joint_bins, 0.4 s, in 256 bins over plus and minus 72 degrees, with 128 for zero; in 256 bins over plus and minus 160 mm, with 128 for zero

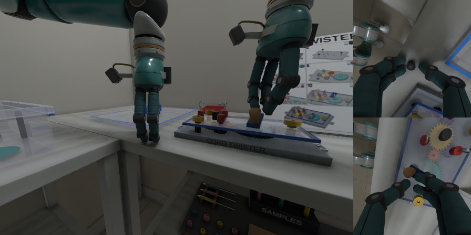R joints 138 48 -89 103 112 -78 62, 452 8 79, -5 7 -100, 94 34 -2, 5, tips 0 -11 146, 12 12 147, -12 9 147. L joints 124 88 -88 138 -82 78 104, 374 213 17, -1 0 -100, 89 46 -1, 22, tips 0 20 146, 12 -19 147, -12 -19 147. Torso joints 309. Base. Head 28 12. Camera 169 44 104, 86 46 -21, 47 -88 0

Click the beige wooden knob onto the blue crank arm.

137 128 123 132 127 131 163 53 128 127 128 128 129 128 128 129 128 128 128 128 128 128 128 128 50 128 128 128 128 128 128 128 128 128 128 128 128 128 128 128
